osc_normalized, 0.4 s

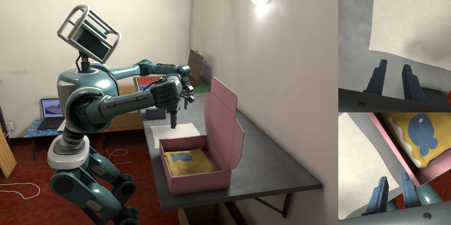R 398 -104 137, -1 -9 -100, -37 -93 8, 23. L 504 143 116, 0 -1 -100, -100 0 0, 27. Base. Camera 160 -1149 666, 19 90 -40, 98 -20 0

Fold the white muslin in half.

[0.129, 0.087, -0.018, -0.086, -0.039, -0.345, 0.48, 0.128, 0.003, -0.076, 0.000, 0.000, 0.000, 0.50, 0.000, 0.002, 0.000]
